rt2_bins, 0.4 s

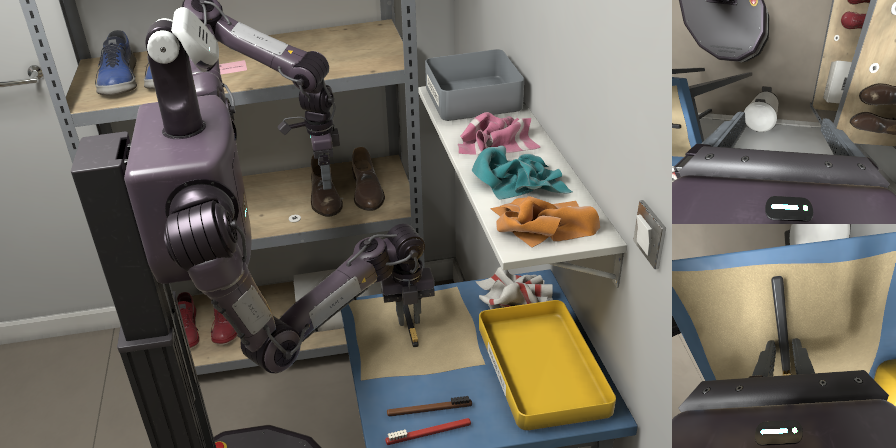R 451 -6 16, 0 0 -100, 100 -2 0, 24. L 320 400 181, 0 0 -100, 0 100 0, 110. Base. Camera 240 -1318 1207, 4 82 -57, 99 -12 -9

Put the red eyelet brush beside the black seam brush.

0 127 125 142 128 126 128 192 128 128 128 128 128 128 0 128 128 128
